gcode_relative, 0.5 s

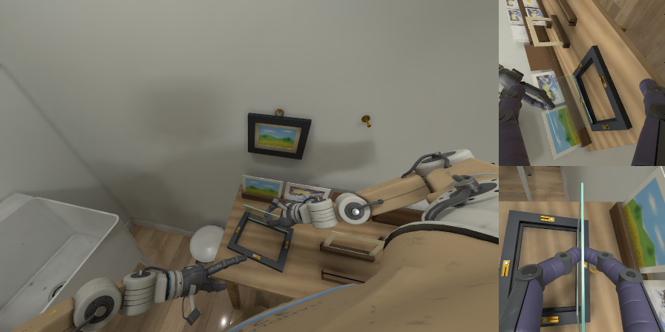R 363 -297 144, 65 22 -73, 54 -81 23, 0, tips 0 -7 145, 0 6 146. L 256 -90 148, -18 -85 -49, 1 50 -87, 126, tips 0 75 146, 0 -74 147. Base. Head -31 43. Camera 85 -45 741, 62 -38 -69, -52 -85 0

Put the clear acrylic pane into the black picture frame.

T1 G91 G1 X6.9 Y0.0 Z-6.2 A0.0 B0.0 C0.0 S0.3
